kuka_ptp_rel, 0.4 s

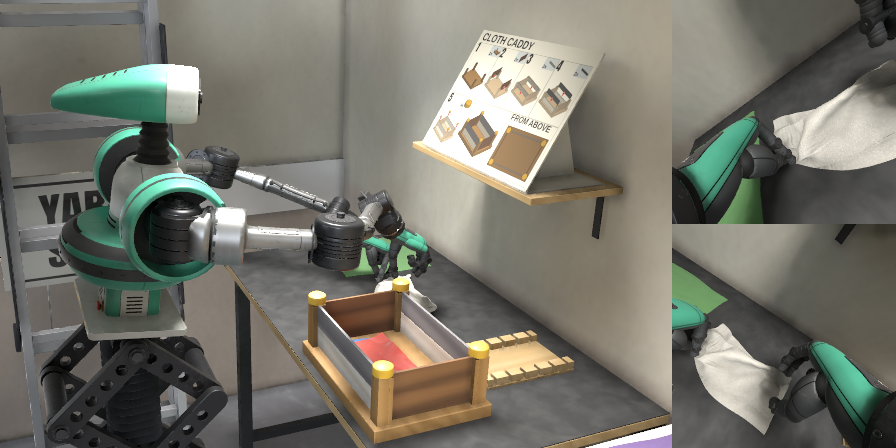R joints 91 19 -92 75 -126 62 -111, 638 8 904, 0 11 -99, 100 -1 0, 40, tips 15 19 125, 24 74 125, 6 74 126, -10 40 66, -21 39 60. L joints 83 41 -95 79 52 -44 58, 650 180 814, 3 -9 -100, -100 0 -3, 0, tips 12 -53 122, 23 -43 123, 6 -67 123, -10 -40 63, -21 -39 57. Torso joints 243. Base. Camera -215 -1569 1660, 37 87 -34, 92 -38 2

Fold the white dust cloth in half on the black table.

R: PTP_REL {A1 -0.01, A2 -0.03, A3 0.00, A4 -0.05, A5 0.00, A6 0.00, A7 -0.01}
R: GRIP(40.1)
L: GRIP(0.4)
L: SET_index({index_x 0.5, index_y -1.5, index_z 0.7})
L: SET_ring({ring_x 0.2, ring_y 0.2, ring_z -3.8})
L: SET_little({little_x -0.5, little_y -0.1, little_z -2.7})
